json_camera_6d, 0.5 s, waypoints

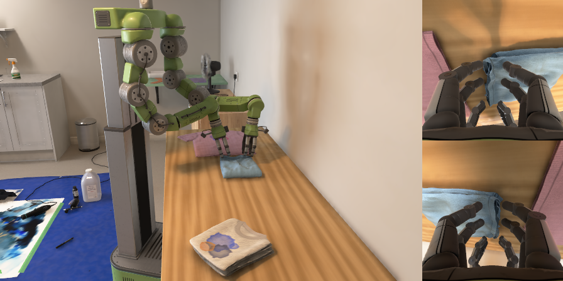R 70 66 1708, 29 94 20, -6 -20 98, 33, tips 18 -25 146, 18 25 147, -18 24 147, -18 -25 146. L 189 62 1714, -13 98 18, 6 19 -98, 34, tips 18 25 147, 18 -25 146, -18 -25 147, -18 25 147. Base. Camera 688, -1 -94 -34
{"right": {"position": [0.070, 0.066, 1.708], "rotation": [-0.956, 0.292, 0.001, -0.059, -0.196, 0.979], "gripper": 0.033, "thumb": [0.018, -0.025, 0.146], "index": [0.018, 0.025, 0.147], "middle": [-0.018, 0.024, 0.147], "ring": [-0.018, -0.025, 0.146]}, "left": {"position": [0.189, 0.062, 1.714], "rotation": [0.990, 0.113, 0.079, 0.057, 0.191, -0.980], "gripper": 0.034, "thumb": [0.018, 0.025, 0.147], "index": [0.018, -0.025, 0.146], "middle": [-0.018, -0.025, 0.147], "ring": [-0.018, 0.025, 0.147]}, "base": [0.000, 0.000, 0.000]}

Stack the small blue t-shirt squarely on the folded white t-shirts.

{"right": {"position": [0.070, 0.022, 1.699], "rotation": [-0.971, 0.238, 0.019, -0.056, -0.308, 0.950], "gripper": 0.033, "thumb": [0.018, -0.025, 0.147], "index": [0.018, 0.025, 0.147], "middle": [-0.018, 0.025, 0.147], "ring": [-0.018, -0.025, 0.146]}, "left": {"position": [0.189, 0.018, 1.704], "rotation": [0.992, 0.092, 0.088, 0.057, 0.302, -0.951], "gripper": 0.034, "thumb": [0.018, 0.025, 0.147], "index": [0.018, -0.025, 0.146], "middle": [-0.018, -0.024, 0.147], "ring": [-0.018, 0.024, 0.146]}, "base": [0.000, 0.000, 0.000]}
